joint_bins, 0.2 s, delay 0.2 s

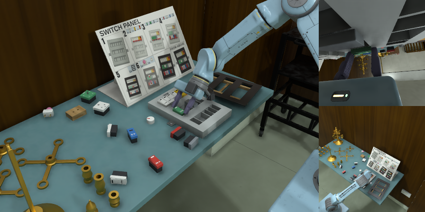R joints 33 51 39 103 6 44 -121, 575 64 867, 1 65 -76, -100 0 -1, 43. Torso joints 484. Camera 52 750 1475, 57 -60 -57, -73 -69 0

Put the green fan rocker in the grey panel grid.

128 129 128 127 127 130 127 206 128
